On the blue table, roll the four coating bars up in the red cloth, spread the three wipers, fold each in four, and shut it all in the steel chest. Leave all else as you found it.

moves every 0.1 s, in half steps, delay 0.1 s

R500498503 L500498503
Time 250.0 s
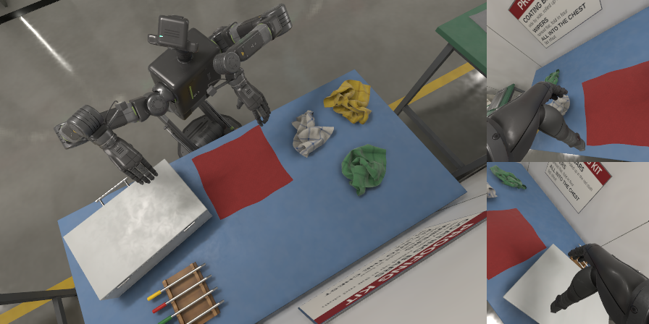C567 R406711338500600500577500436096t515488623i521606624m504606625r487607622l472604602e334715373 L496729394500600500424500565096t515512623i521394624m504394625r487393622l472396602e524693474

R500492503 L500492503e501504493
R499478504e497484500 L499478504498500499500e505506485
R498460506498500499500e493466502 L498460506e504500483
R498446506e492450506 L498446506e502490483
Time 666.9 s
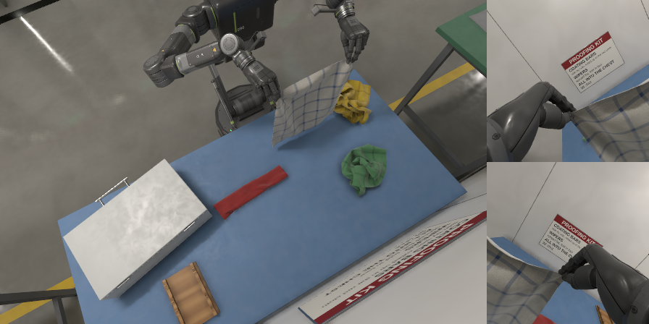C567 R520700394541582460549443434000t514544624i526547625m506549626r490543556l478542551e413702430 L587700430512582444471557577000t515457624i524453625m506453625r490457556l478458551e610677548

hold
hold
hold
hold
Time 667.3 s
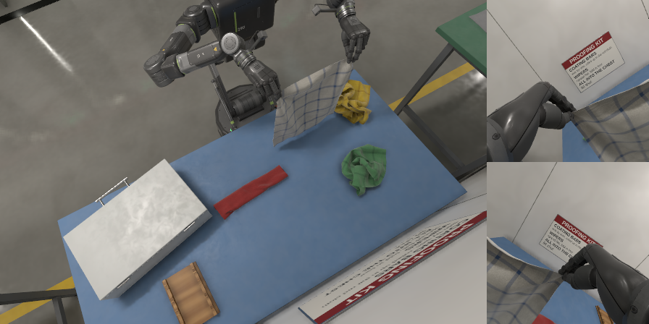C567 R520700394541582460549443434000t514544624i526547625m506549626r490543556l478542551e413702430 L587700431512582444471557577000t515457624i524453625m506453625r490457556l478458551e610677548

hold
hold
hold
hold
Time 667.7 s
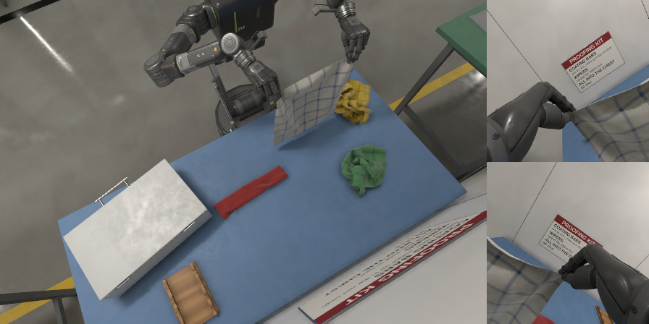C567 R520700394541582460549443434000t514544624i526547625m506549626r490543556l478542551e413702430 L587700430512582444471557577000t515457624i524453625m506453625r490457556l478458551e610677548

hold
hold
hold
hold
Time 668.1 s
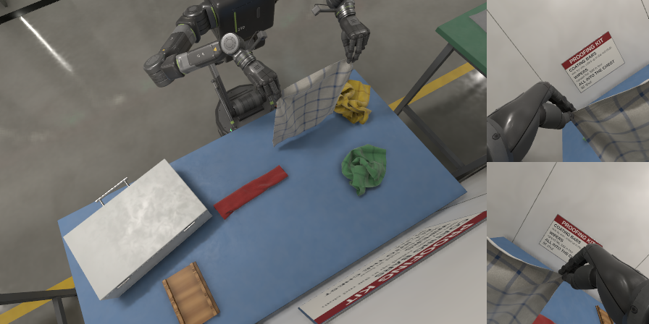C567 R520700394541582460549443434000t514544624i526547625m506549626r490543556l478542551e413702430 L587700430512582444471557577000t515457624i524453625m506453625r490457556l478458551e610677548

hold
hold
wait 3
R515496473498502499500 L515496473498500499500
R529494445496502499500 L531494445497498497500
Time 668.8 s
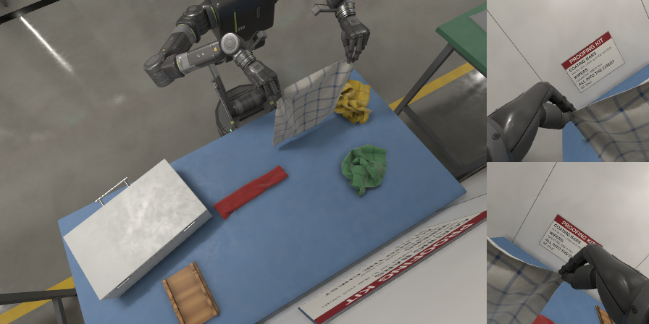C567 R520700394541582459549443434000t514544624i526547625m506549626r490543556l478542551e415702429 L588700430512582444471557577000t515457624i524453625m506453625r490457556l478458551e610677546

R537496429496504499500 L540496429497498497500
R536496425496504499500 L540496429497498497500e486498449
R536494428496504499500 L539494431497498497500e483498449
R535492432494504498500 L536492434495498496500e482500445
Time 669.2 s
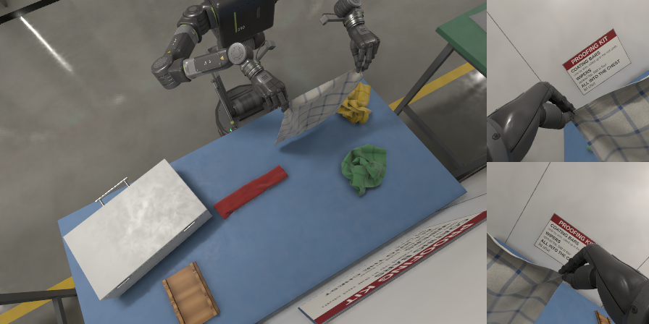C567 R528700379540581457547441434000t514544624i526547625m506549626r490543556l478542551e424702427 L596699415514581443471559575000t515457624i524453625m506453625r490457556l478458551e607677536

R532492435494504498500 L535494435494498498500e482506445
R531496437494504498500 L534496439494498498500
R528502443 L531504445495498496500
R528506450497500497500e539502497 L528504450
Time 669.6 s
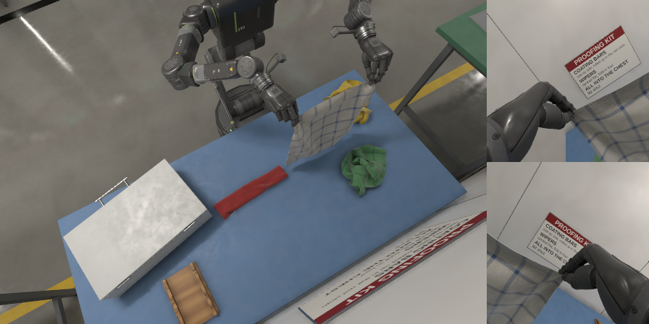C567 R535699365540579453545439435000t515544624i526547625m506549626r490543556l478542551e434703425 L603699402516579441471561573000t515457624i524453625m506453625r490457556l478458551e604679525

R525506456495500496500e535500499 L524506454496500499500
R521508460 L522510459496500499500
R517510465496500499500 L519510466
R515516473496500499500 L515514473496500499500
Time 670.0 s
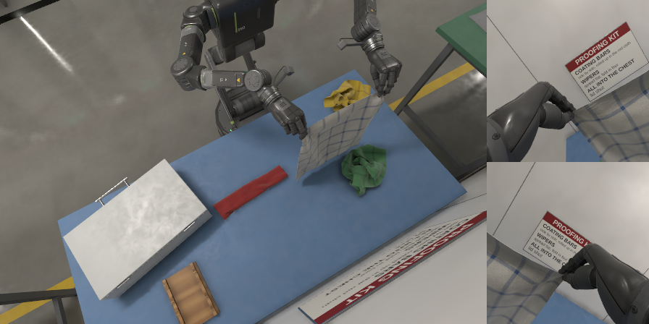C567 R540701355541577452544437436000t515544624i526547625m506549626r490543556l478542551e441703425 L609701392517578439471563572000t515457624i524453625m506453625r490457556l478458551e601682517

R509516487 L507516485
R501518498 L501518498
R495518509 L496518510
R491520516 L493520518
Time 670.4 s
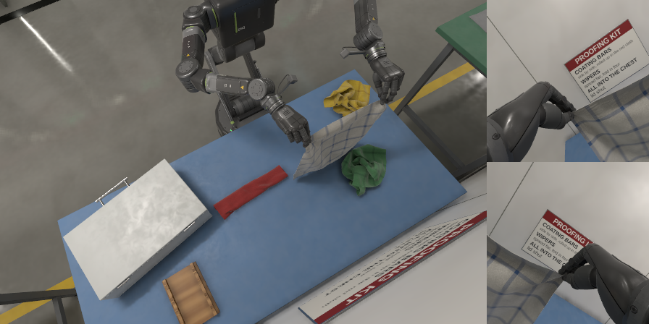C567 R542705352542576451544436437000t515544624i526547625m506549626r490543556l478542551e442706425 L610705389517577438471564571000t515457624i524453625m506453625r490457556l478458551e601685516

R489522519 L490522521e511506512
R489522522 L486524522
R485524527 L485522527
R484524531502500501500 L484526531
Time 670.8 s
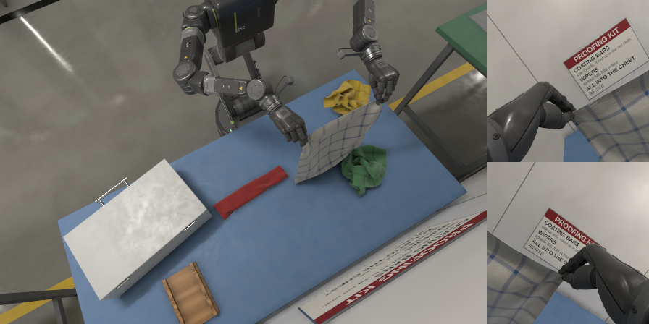C567 R540710356542576451543436437000t515544624i526547625m506549626r490543556l478542551e437709424 L608710393517576438471564571000t515457624i524453625m506453625r490457556l478458551e605687519

R483524532 L483524532503500500500
R483524535502500501500 L481524534
R480526536502500501500 L480526536502500501500
R480526536e475510502 L481526537502500501500
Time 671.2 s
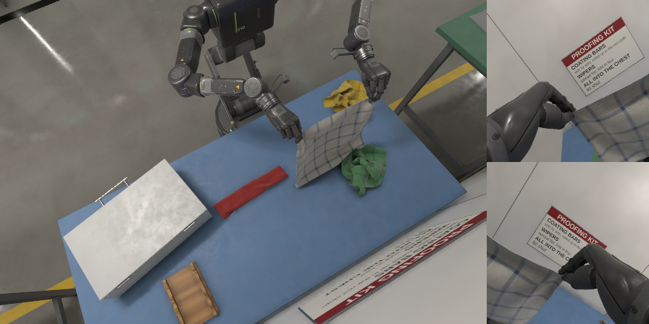C567 R536716362541577451544436436000t515544624i526547625m506549626r490543556l478542551e431713425 L605715399518577439471563572000t515457624i524453625m506453625r490457556l478458551e608690524

R480526536502500501500 L481526537
R481524537 L481524534503500500500
R481526537503500503500 L481526537e510506519
R481528537 L480528536502500501500
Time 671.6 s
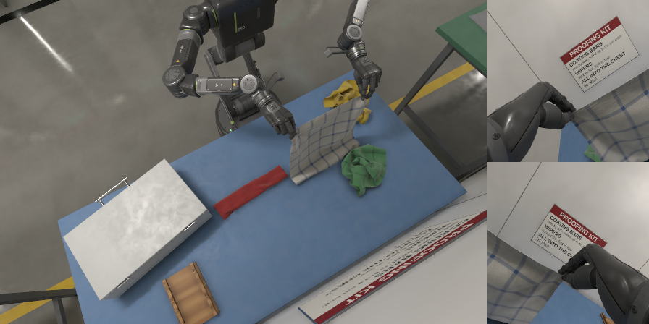C567 R533721370541578452544437436000t515544624i526547625m506549626r490543556l478542551e425716425 L601721406517578440471562572000t515457624i524453625m506453625r490457556l478458551e611692529

R481530537 L481530537502500501500
R481532537502500501500 L479532537
R479532537 L480534538503500500500
R479536537503500503500 L480536538504500501500
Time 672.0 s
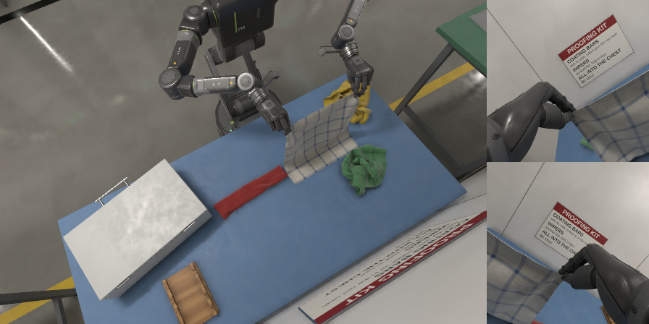C567 R529728377540579453545439435000t515544624i526547625m506549626r490543556l478542551e420720427 L597728414517579441470562573000t515457624i524453625m506453625r490457556l478458551e614696533

R480536538e475512508 L479536537
R480536538e478510507 L479536537
R480536538502500501500 L480536538502502501500
R480538538 L480538538e507512517
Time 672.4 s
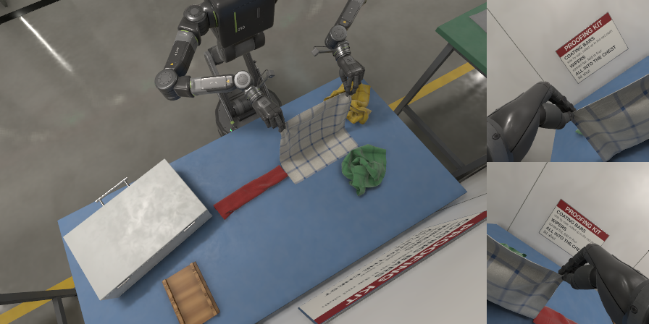C567 R524736384539580454545440434000t515544624i526547625m506549626r490543556l478542551e415722428 L593736421517580442470560574000t515457624i524453625m506453625r490457556l478458551e616700537

R480534538502500501500 L480534538502500501500e507510517
R479536537503500503500 L479534537503500500500
R480536538 L480538538504500501500
R480536538 L480536538
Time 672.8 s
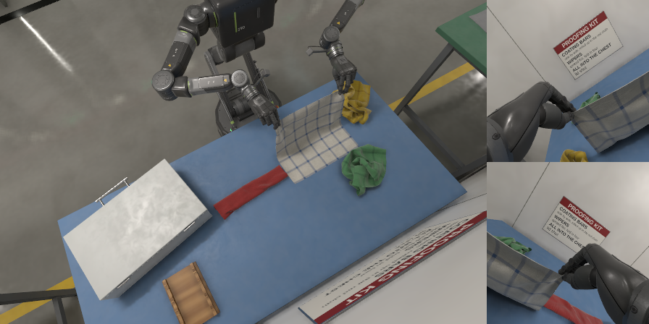C567 R520744392539581455546441433000t515545624i526547625m506549626r490543556l478542551e410726430 L589744429516581443470559575000t515457624i524453625m506453625r490457556l478458551e617703540

R480536538502500501500 L480536538
R481536537 L480536536502500501500
R481536534502500501500 L480536536
R481536534502500501500 L481536534503500500500e503516508
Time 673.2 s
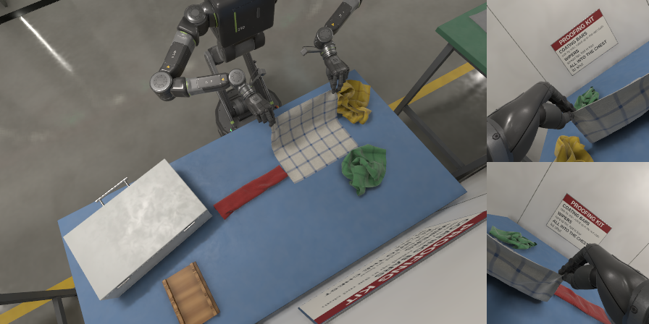C567 R517752399538581456546442433000t515545624i526547625m506549626r490543556l478542551e407730433 L585752436515582444469558576000t515457624i524453625m506453625r490457556l478458551e618708542

R481536534503500503500 L481536534503500500500e503514508
R481536534 L481534534e503514508
R483536535 L481536534502500501500e503520508
R483536535 L483536532e502518504
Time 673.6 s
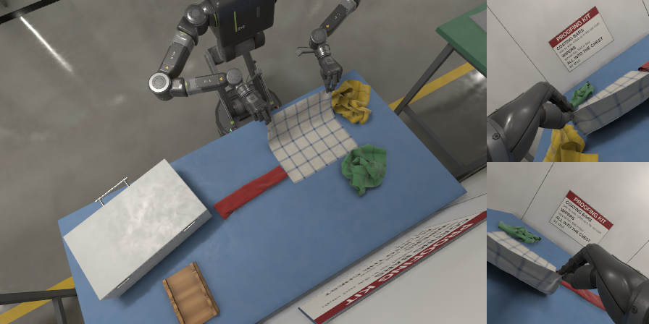C567 R513760406537582457547444432000t515545624i526547625m506549626r490543556l478542551e404733435 L581759443515582445469556576000t515457624i524453625m506453625r490457556l478458551e619712544

R483534532502500501500 L483534532502500501500
R483536532 L483536532
R483534532 L483536532
R481536534502500501500e488510511 L483536532503500500500
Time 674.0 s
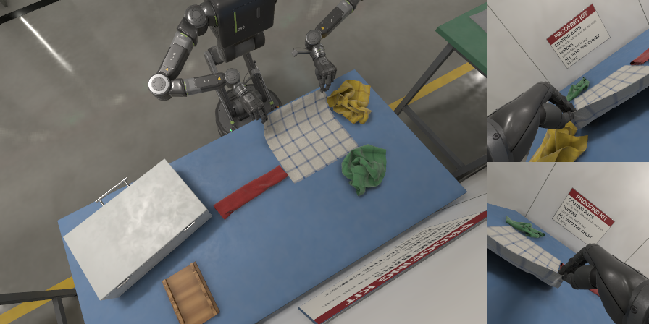C567 R509767413537583458547444431000t515545624i526547625m506549626r490543556l478542551e401737437 L578767449514583446468556577000t515457624i524453625m506453625r490457556l478458551e619716545

R483534532 L483534532
R485532529 L484532531
R486532525502500501500 L486532528502500501500
R488528524 L488528524
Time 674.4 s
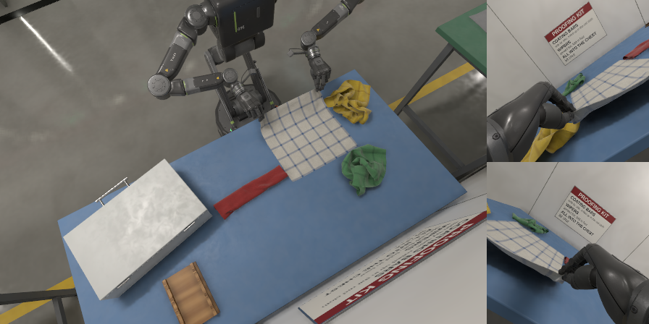C567 R506774419536583459547445431000t515545624i526547625m506549626r490543556l478542551e399740440 L575774456515584447468555577000t515457624i524453625m506453625r490457556l478458551e619721546

R489524522 L487524521
R489524522 L489524519
R489524519 L489524519e498514499
R490522518 L490522521e498512499
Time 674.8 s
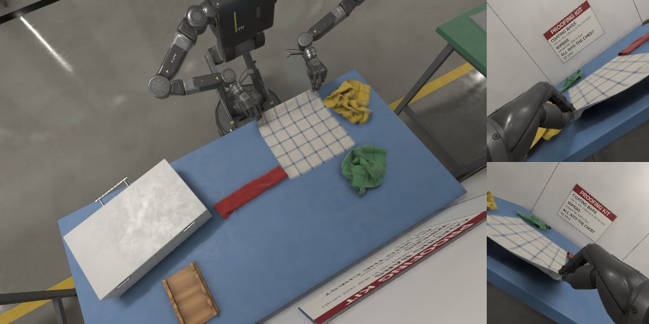C567 R504780423536584459547446431000t515545624i526547625m506549626r490543556l478542551e398743442 L572780460514584447468554578000t515457624i524453625m506453625r490457556l478458551e619724546

R490522518 L490522518e498512496
R490520518 L490522518
R491518516 L493518515
R493516515 L493516515
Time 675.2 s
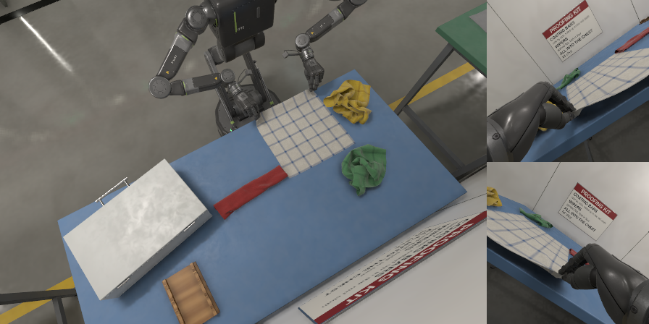C567 R502785427536584459547446431000t515545624i526547625m506549626r490543556l478542551e396745443 L570785464514584447468554578000t515457624i524453625m506453625r490457556l478458551e618727546

R495514512 L494514513
R495514512 L494514510
R494514510 L494514510
R494514510 L494514510
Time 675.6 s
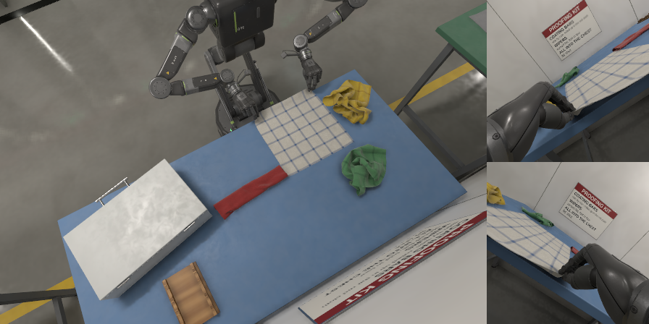C567 R500788429536584459547446431000t515545624i526547625m506549626r490543556l478542551e396747445 L569788466514584447468554578000t515457624i524453625m506453625r490457556l478458551e618730546

hold
hold
R500498500
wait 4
R501500498 L501500498
hold
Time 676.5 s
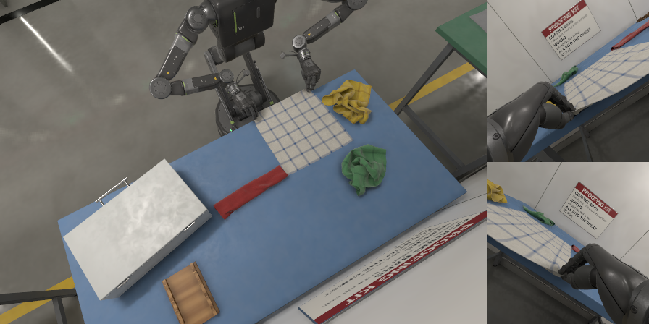C567 R500789430536584459547446431000t515545624i526547625m506549626r490543556l478542551e396747445 L568789467514584447468554578000t515457624i524453625m506453625r490457556l478458551e618731546

R501498498
L500500500
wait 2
R500502500t503523488i494489495m499487492l500500501 L502502501t503477489i496511495m499511493r500500501l500500501
R497504500t502510495i496498498m500497496r500500503l501499503 L500504503t502490495i499502498m500501497r500501502
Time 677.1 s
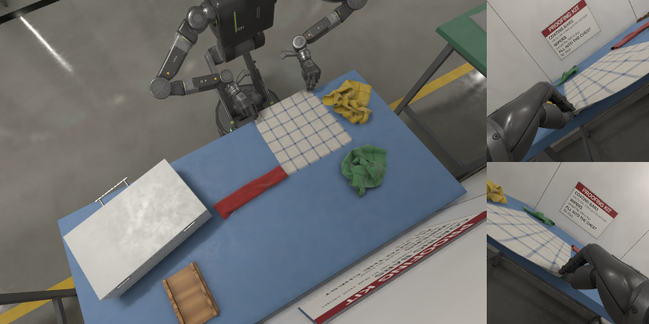C567 R500789430536584459547446431000t515545624i526547625m506549626r490543556l478542551e396747445 L568789467514584447468554578000t514457624i524453625m506453625r490457556l478458551e618731546

R496504502t501494500i498509501m501509500r500496506l501498507 L502504504t501505500i500491501m501489501r500501505l501502505
R496504502t500496501i498505501m500502500r500496507l500498505 L502504504t501503501i500494501m501495501r500502505l501502508
R495502506t500489502i498506500m500506500r500499506e497496500 L498502509t500510502i499491500m500491500
R491500511t500485501i498511499m500510499l500500502e494494500 L495502515t500513501i499488499m500489499r500500502l500501504
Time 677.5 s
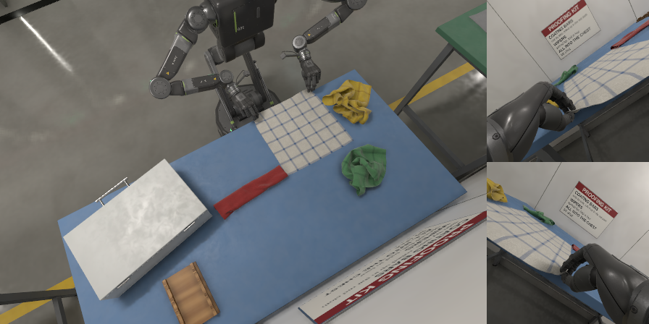C567 R499791431536584459547446431000t515540624i525555626m506555626r490540564l478539557e395747445 L568791468514584447468554578002t515461624i524445626m506444626r490459562l479460558e618731547

R490500515t500484500i500515500m500515500r500500502 L494500516t500515500i500486500m500486500r500500502
R490502515i500511500r500500501l501500502 L494500516t500510500r500500502
R490500515t500495500m500505500 L493500518r500500502
R490496515t500499500i499500500m500500499 L493498518t500501500i500499500m500499500r500500502
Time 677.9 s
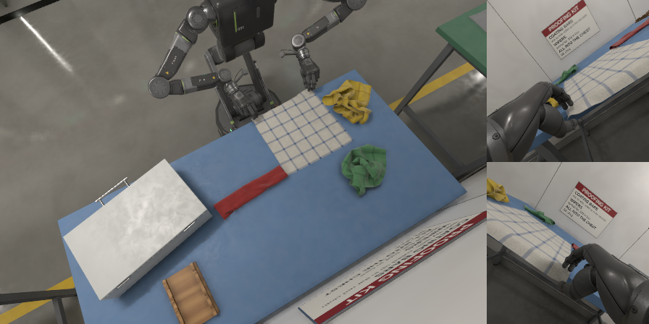C567 R497791434536584459547446431029t515525624i524569625m506569625r490540566l479539559e394747446 L567791472514584447468554578029t515475624i524431626m506431626r490459564l478461560e618733548

R492482512503500500500t500495500i500505500m500505500 L495482512503498500500t500505500i500495500m500495500
R495466506t500495500 L496464505507496498500t500505500r500501501
R499456502506502500500i500505500 L497458500508494497500
R500466500 L497472500507496498500
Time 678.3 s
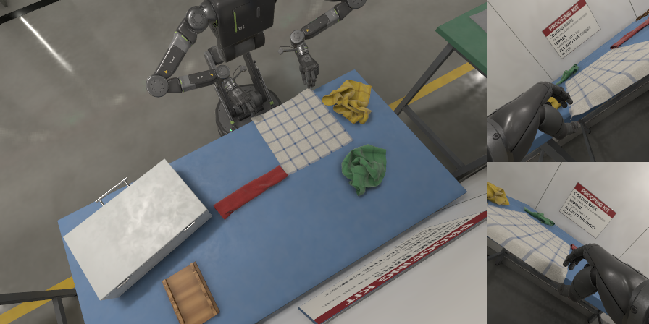C567 R496785435536585461547447429039t515520624i524574625m506574625r490540566l479539559e392745446 L566786473516586451467552579038t515480624i524426626m506426626r490460566l478461560e618731548

R500480500 L500488500
hold
hold
hold
R509488489511500494500t500498500i500502500m500502500 L512478474507498504500t500505500i500496500m500496500
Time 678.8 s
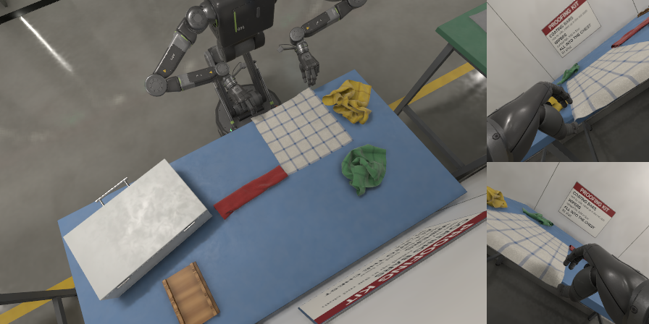C567 R496783435536585461547448429040t515520624i523574625m506574625r490540566l479539559e392744446 L566784473517586452466551579039t515480624i524426626m506426626r490460566l478461560e618730548

R515474479520498486500 L526458448513496506500i500495500m500495500
R519466472526498483500t500498500m500502500 L532444435516494509500t500504500e506436481
R519470472526500483500 L531446440518494510500e503438481
R519468474526500483500 L531444440519496509500e499442480
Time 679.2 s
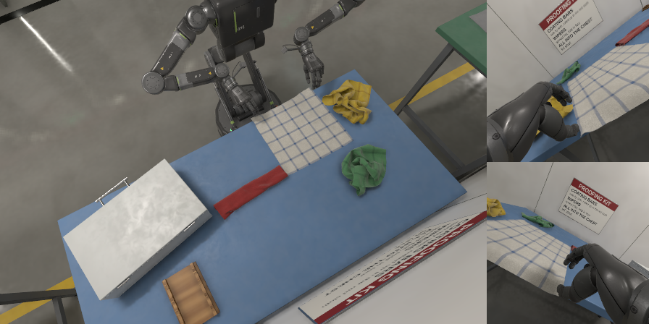C567 R499778432544586473543454422043t515518624i524576625m506576625r490540566l479539559e390738445 L571776464514591461462542582048t515485624i524421626m506421626r490460566l478461560e619719545

R519468474526498483500 L532446438519496509500e499446480
R517468475524498484500 L530448441516494509500e494448474
R517472477526500483500 L526454446516494509500t500502500i500498500m500498500
R516476482523502480500 L523462451513498506500t500504500i500497500m500497500
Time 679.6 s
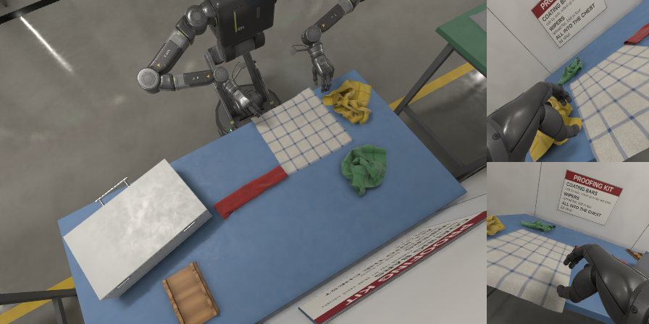C567 R503772427554583489538464415044t515517624i524576625m506576625r490540566l479539559e389733445 L577766452510596473457528585049t515485624i524421626m506421626r490460566l478461560e618709539

R512480486521504476500 L518472458510500506500i500497500
R511484491521504476500 L516480463507500504500
R511484494521504476500 L514484465507500504500
R511486494521506476500e496500502 L512486465507500504500
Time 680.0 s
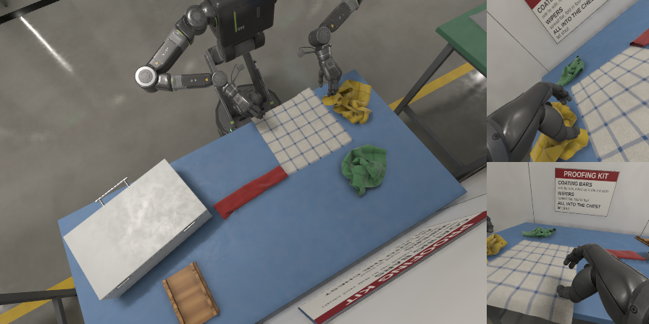C567 R506768424567574500531473409044t515517624i524576625m506576625r490540566l479539559e388733446 L581761443506598481455520587056t514489624i524418626m506418626r490460566l478461560e616705535

R511486494519506474500 L512486465506500505500e488484474
R511488494519506474500 L513486466506500502500
R511488494520504477500 L512486468506500502500
R507492498512502486500 L507492480
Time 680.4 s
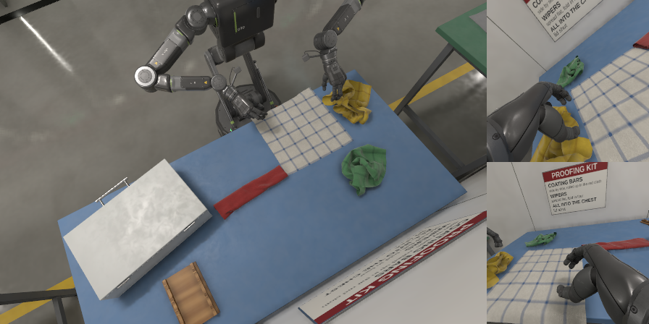C567 R509765423579561507523481405044t515517624i524576625m506576625r490540566l479539559e387734446 L583758436503599486455514588056t514489624i524418626m506418626r490460566l478461560e614702530

hold
hold
R500498503500500500500
hold
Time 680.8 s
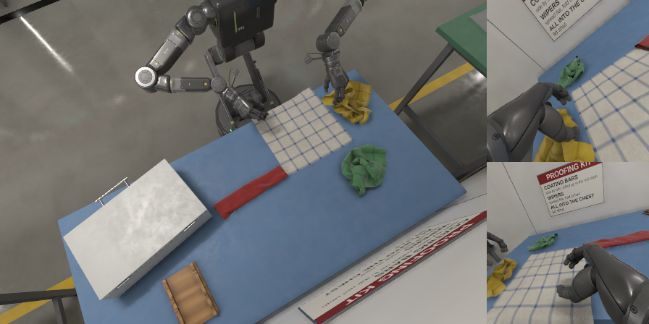C567 R510765423582557509522484404044t515517624i524576625m506576625r490540566l479539559e387735447 L584758434503599487455513588056t514489624i524418626m506418626r490460566l478461560e614702529

hold
L500498503
hold
L500498506
hold
L500498503
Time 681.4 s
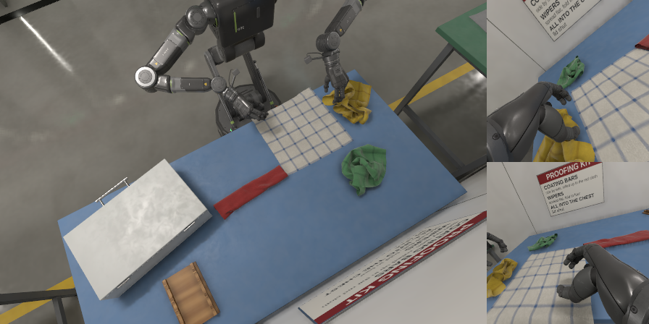C567 R510765423582557509522484404044t515517624i524576625m506576625r490540566l479539559e387735447 L584758434503599487455513588056t514489624i524418626m506418626r490460566l478461560e614702530

hold
hold
B500503500
B500513500
B500527500
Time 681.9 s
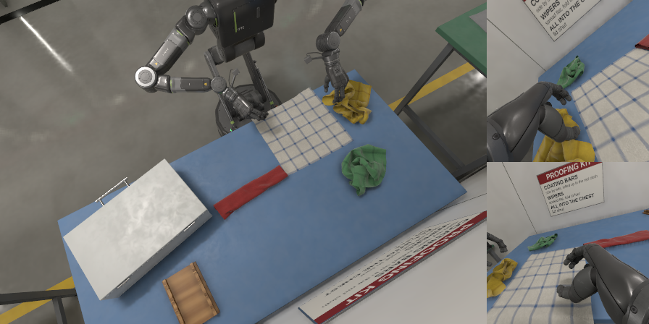C567 R510765423582557509522484404044t515517624i524576625m506576625r490540566l479539559e389735448 L584758434503599487455513588056t514489624i524418626m506418626r490460566l478461560e616702530

B499540500
B499550500
B499557500
B499560500
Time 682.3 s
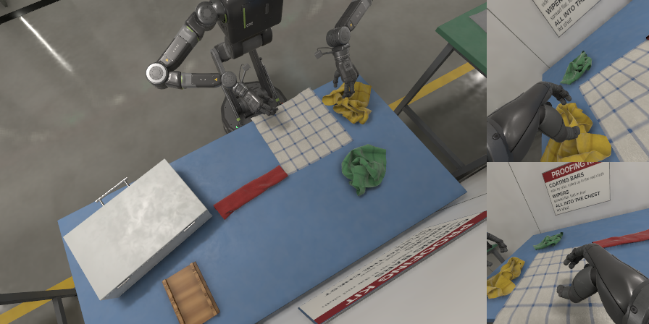C567 R527765432582557509522484404044t515517624i524576625m506576625r490540566l479539559e407735457 L601758444503599487455513588056t514489624i524418626m506418626r490460566l478461560e634703541

B499557500
L494496498500500500500 B499552500
B499544499
B500533499
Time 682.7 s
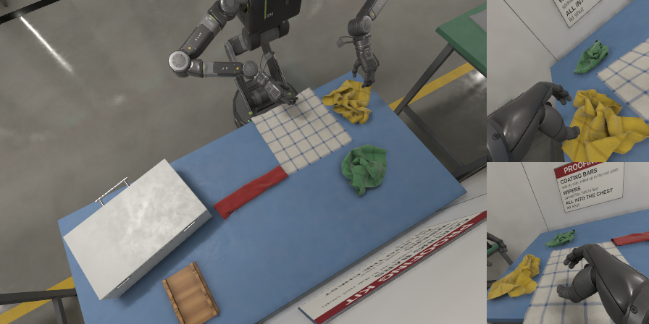C567 R548765444581557509522484404044t515517624i524576625m506576625r490540566l479539559e426735469 L622758455502599486455513588056t514489624i524418626m506418626r490460566l478461560e653702551

B500519500
hold
hold
R493498499
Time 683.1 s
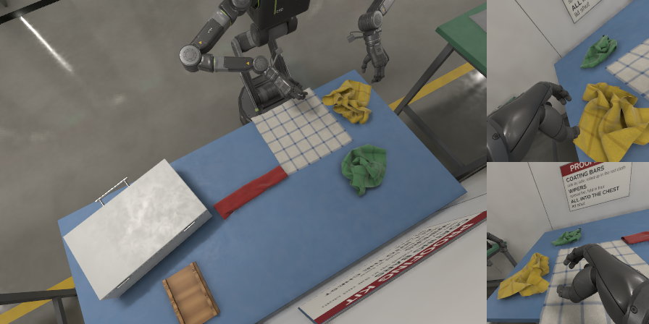C567 R554765447581557509522484404044t515517624i524576625m506576625r490540566l479539559e430735471 L628758458502599487455513588056t514489624i524418626m506418626r490460566l478461560e657702553

hold
L508500507
hold
hold
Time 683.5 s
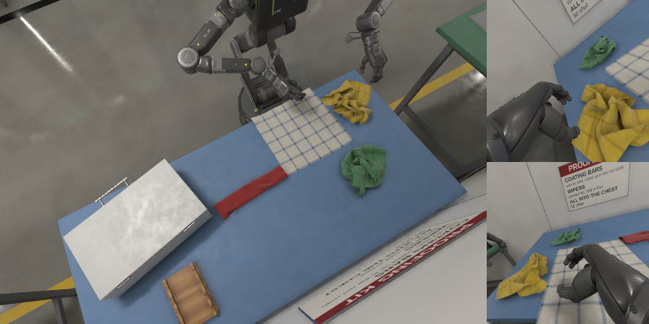C567 R553765447582557509522484404044t515517624i524576625m506576625r490540566l479539559e430735471 L627758458503599487455513588056t514489624i524418626m506418626r490460566l478461560e657702553

hold
hold
L508506509496512499500t501495500i500505500m500505500
L521514518491524498500t501494500
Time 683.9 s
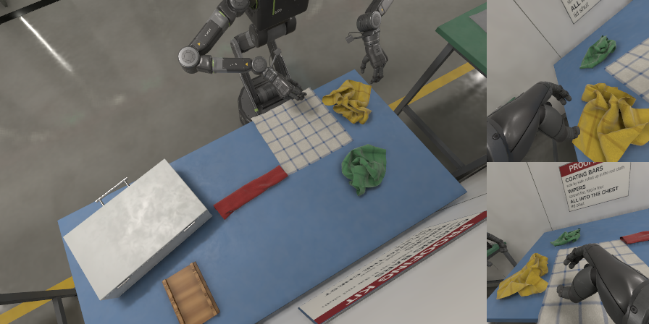C567 R553765447582557509522484404044t515517624i524576625m506576625r490540566l479539559e430735471 L627758458502599486456513589055t514489624i524418626m506418626r490460566l478461560e658703555

L529518525491530498500t500499500i500501500m500501500
L527516524491530498500t500493499i500503499m500503499l501500499
L526516522490530496500t500499500i500502500m500501500l501500500
L524518521489530498500t500496500i500503500m500503500
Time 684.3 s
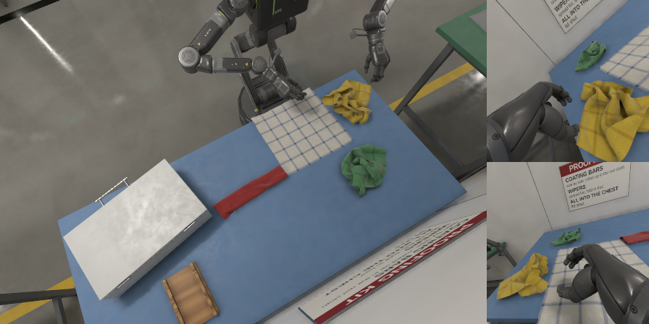C567 R553764447582557509522484404044t515517624i524576625m506576625r490540566l479539559e430735471 L633762462501598480475519595044t515482624i524423625m506423625r490460566l479461559e662707567

L524518521490530499500t500501500i500500501m500501500
L526518522491530498500i500499500m500500499
L526518522491530498500m500499500
L524518521491530498500i500500499e502492531
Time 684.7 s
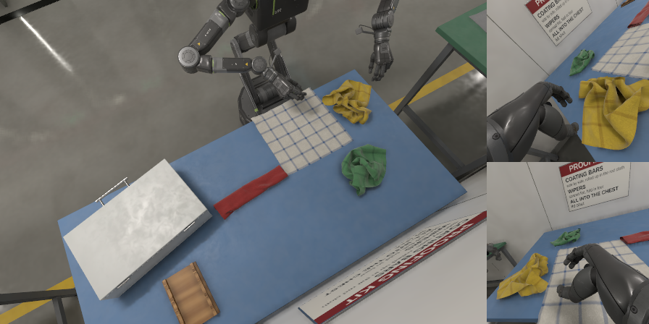C567 R553764447582557509522484404044t515517624i524576625m506576625r490540566l479539559e430735471 L637766466497596474496526596043t515482624i524423626m506424625r490460566l479461560e663710576

L524516518491528498500
L523514517491528498500
L523514517491526498500e502516523
L523514517491524498500
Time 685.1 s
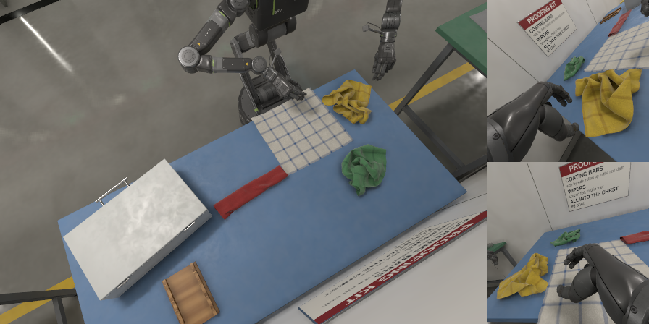C567 R553764447582557509522484404044t515517624i524576625m506576625r490540566l479539559e430735471 L642769469493595469516532593044t515483624i524424625m506423625r490460566l479461560e663709581

L518518516494524498500i500499500
L511522509496528499500t500495499i500502500m500503499
L502530504497532500500t500498500m500502500
L499534502497532500500t500494499m500503499l500500499
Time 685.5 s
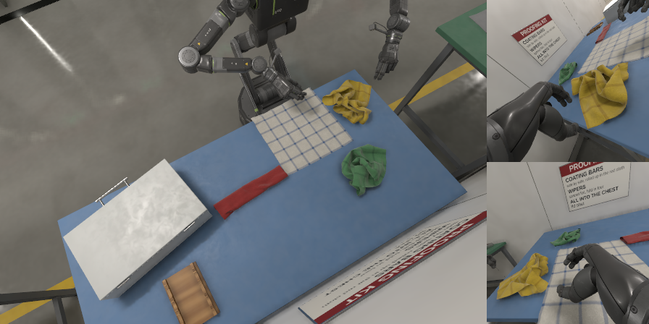C567 R553764447582557509522484404044t515517624i524576625m506576625r490540566l479539559e430735471 L645774472488594467532535588041t515480624i524424625m506425625r490460566l479461560e664720583

L500532500497532500500t500502501i500499501m500500501l500499500
L500532500497532500500t500502501i500500501
L500534500499532502500l500500501
L500534500499530502500i500501500
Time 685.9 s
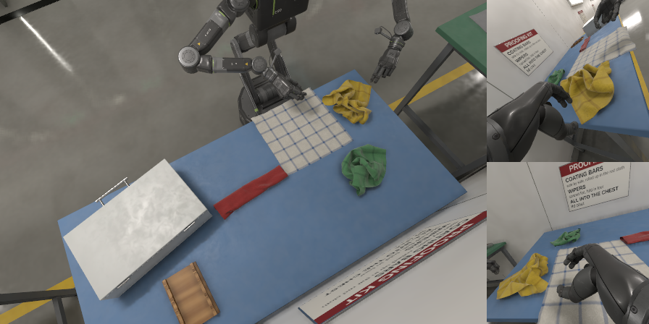C567 R553764447582557509522484404044t515517624i524576625m506576625r490540566l479539559e430735471 L645781472480593469551537578041t515481624i524425626m506425626r490460566l479461559e662728578

L500530500497526500500t500499500i500501500m500501500
L499528502497516500500
L499524502499506502500
L499522502497500503500
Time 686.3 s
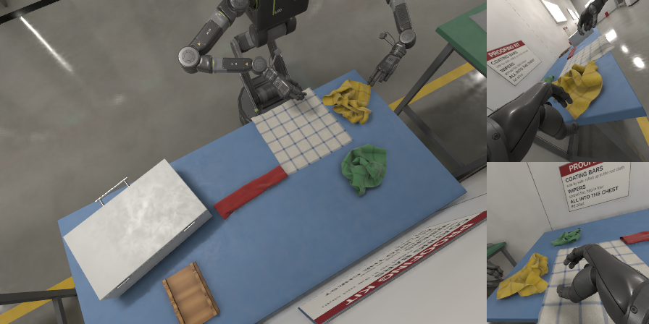C567 R553765447582557509522484404044t515517624i524576625m506576625r490540566l479539559e430735471 L645787472474592471561539569040t515481625i524426626m506426626r490460566l479461560e661733573

L499522502
L499522502
L500518500496500502500t500496500i500504500m500504500
L503512503491500508500t500494499i500504499m500503499l500500499e491536508
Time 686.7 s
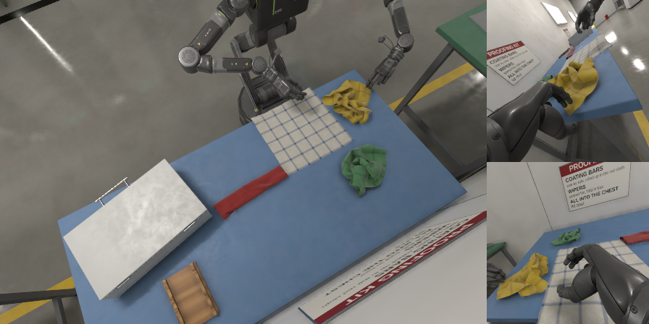C567 R553764447582557509522484404044t515517624i524576625m506576625r490540566l479539559e430735471 L645792472473592470561540568039t515480625i524426626m506426626r490460566l479461560e660736573

L503506505485500514500t500499500i500502500e485548514
L505502510479500519500t500496500i500505500m500505500
L505500507477500520500m500504500e482548511
L503502505480500517500t500496500i500506500m500505500e481548507
